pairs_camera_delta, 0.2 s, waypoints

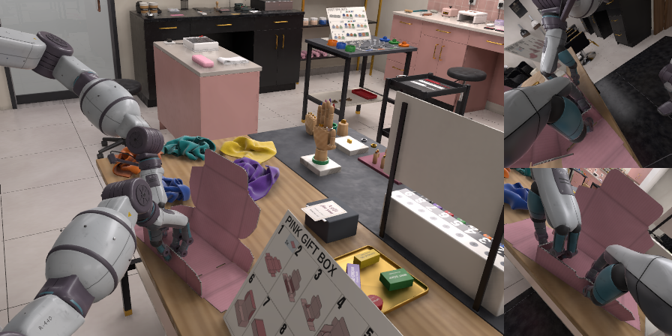R -214 225 1222, -3 90 44, 71 -29 64, 0, tips 22 53 151, 29 70 153, 6 69 153. L -282 172 1342, -3 90 44, -43 -41 81, 6, tips 25 -52 147, 29 -73 150, 6 -83 152. Base. Camera 794, 3 -90 -44

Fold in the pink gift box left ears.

R: position x=-1 y=+10 z=+5 rotation rx=-0.4 ry=-0.3 rz=+0.5 thumb thumb_x=+4 thumb_y=+29 thumb_z=-14 index index_x=+0 index_y=-19 index_z=-8 middle middle_x=+1 middle_y=-11 middle_z=-5 | L: position x=+15 y=+3 z=-4 rotation rx=+0.1 ry=+1.3 rz=+0.8 grip=+11 thumb thumb_x=-2 thumb_y=+12 thumb_z=+4 index index_x=+1 index_y=-7 index_z=+3 middle middle_x=+0 middle_y=-1 middle_z=+1 | base forward=+0 left=+0 turn_left=+0.0
